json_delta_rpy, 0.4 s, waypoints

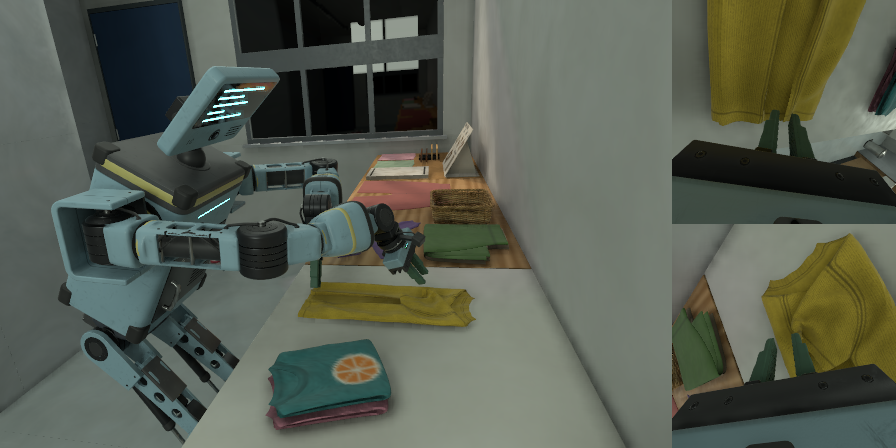R 697 49 73, 51 28 -81, -20 -88 -43, 22. L 417 28 51, 0 -41 -91, 0 -91 41, 15. Base. Camera 724 -956 556, -22 92 -31, 97 21 -7

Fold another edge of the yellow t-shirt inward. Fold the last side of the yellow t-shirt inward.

{"right": {"position": {"x": -0.7, "y": -30.9, "z": 21.8}, "rotation": {"roll": 1.6, "pitch": 3.6, "yaw": -5.2}, "grip": 0.25}, "left": {"position": {"x": 8.6, "y": 2.4, "z": 4.7}, "rotation": {"roll": 9.5, "pitch": -0.1, "yaw": 0.0}, "grip": 0.11}, "base": {"forward": -0.1, "left": -0.1, "turn_left": 0.0}}
